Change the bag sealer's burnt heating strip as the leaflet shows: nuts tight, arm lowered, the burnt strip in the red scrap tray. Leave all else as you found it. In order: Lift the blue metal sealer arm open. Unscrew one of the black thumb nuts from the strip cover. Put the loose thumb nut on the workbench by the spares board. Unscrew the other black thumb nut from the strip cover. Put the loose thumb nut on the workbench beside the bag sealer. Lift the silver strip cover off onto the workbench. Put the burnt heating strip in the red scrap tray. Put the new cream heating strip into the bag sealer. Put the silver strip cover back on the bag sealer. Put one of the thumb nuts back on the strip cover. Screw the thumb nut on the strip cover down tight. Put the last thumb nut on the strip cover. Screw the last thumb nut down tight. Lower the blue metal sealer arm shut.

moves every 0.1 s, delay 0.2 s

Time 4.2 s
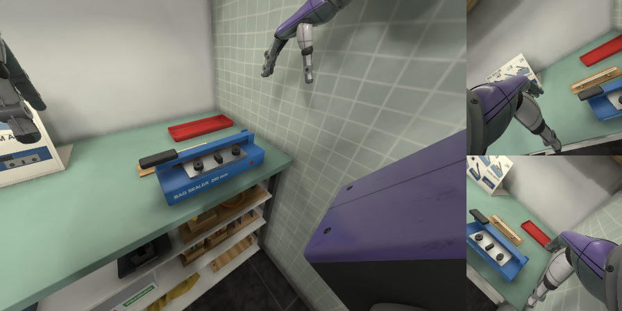C536 R535514355500600500429500571096t515488623i521606624m504606625r487607622e592472277 L444514293500600500571500429096t515512623i521394624m504394625r487393622e415491221 E455536

hold
R496500494500498500500 L496502497
R491501485500496500500 L490504493500499500500
R483501473500493500500 L480508486
R476502463500489500500 L472511480500498500500
R472502457500487500500e510507493 L467514477500497500500
R470502454500487500500e512510497 L464514476500497500500
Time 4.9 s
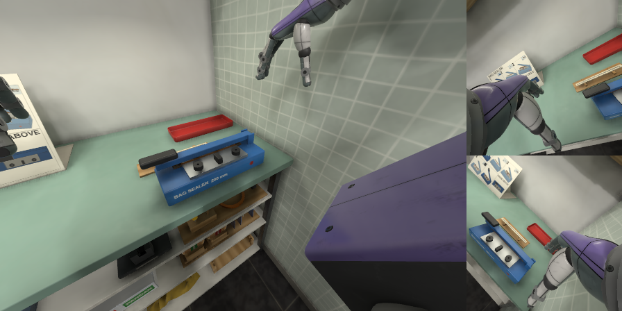C536 R530514347500600500424500565096t515488623i521606624m504606625r487607622e593472275 L438517289500600500572500430096t515512623i521394624m504394625r487393622e412493217 E455536

R470502453500487500500e508507498 L466514477500498500500
R470502452499486500500 L469512478500498500500
R470503453499486500500 L477510483499498500500
R470503454499486500500 L486506490
R469503453499486500500 L492504495
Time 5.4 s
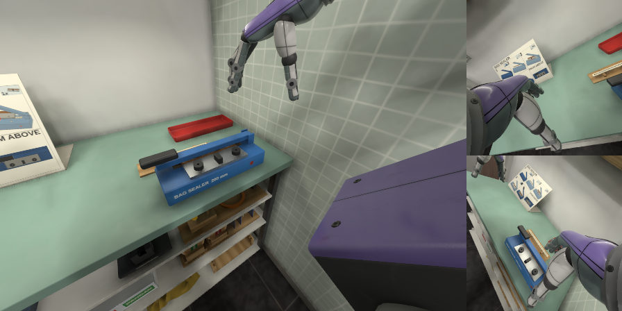C536 R514515323500600501411500545096t515488623i521606624m504606625r487607622e597474272 L421523277500600501575500433096t515512623i521394624m504394625r487393622e403502201 E455536

R470502453499486501500
R472502456499487501500
R473502458499488501500
R478502467499490500500
R485501478499493500500
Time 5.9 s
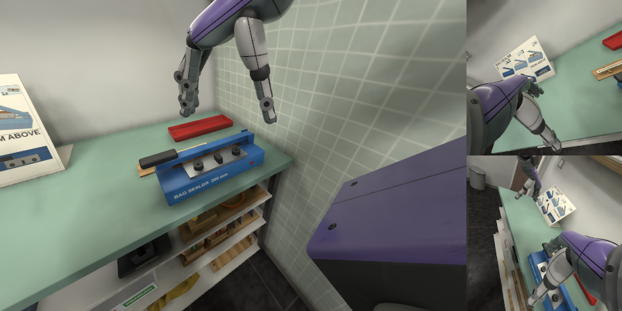C536 R499516299500600501402500522096t515488623i521606624m504606625r487607622e593471271 L418525275500600500575500434096t515512623i521394624m504394625r487393622e402504197 E455536

R492501488
hold
hold
hold
B500500499
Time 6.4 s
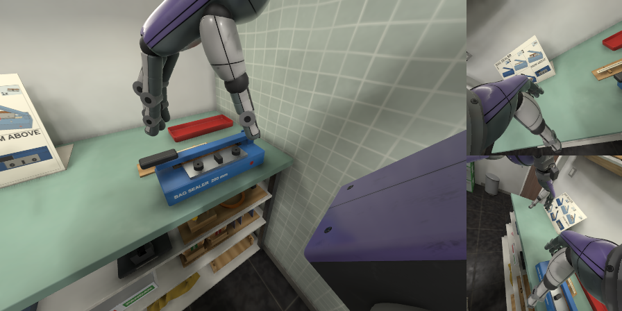C536 R494517291501600500401501514096t515488623i521606624m504606625r487607622e589468271 L418525275500600500575500434096t515512623i521394624m504394625r487393622e402504197 E455536

B500500493
B501501481
B501502468
L500500500 B501502456
B502502446
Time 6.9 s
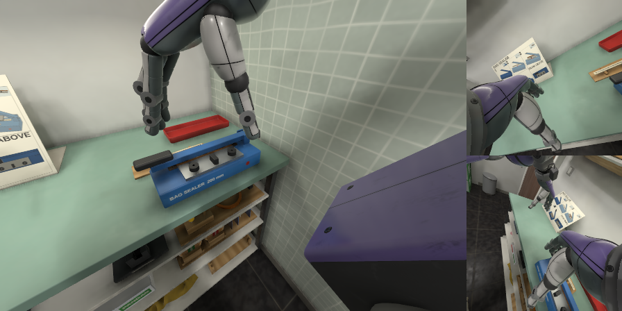C536 R494517291500600500401500514096t515488623i521606624m504606625r487607622e589468272 L418525275500600500575500434096t515512623i521394624m504394625r487393622e402504196 E455536

B502502436
B503503429
B503503424
B503504420
B502503420
